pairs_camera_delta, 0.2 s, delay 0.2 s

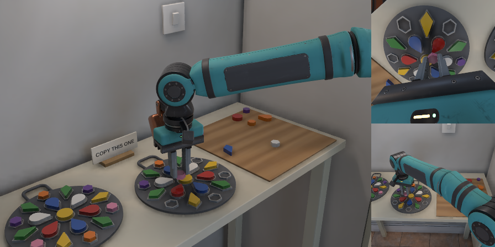R -14 116 1033, 2 90 43, -88 22 -42, 22. Camera 597, -2 -91 -42

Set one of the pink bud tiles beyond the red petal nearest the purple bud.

position x=-21 y=+43 z=-59 rotation rx=+0.0 ry=+13.8 rz=+6.4 grip=-22
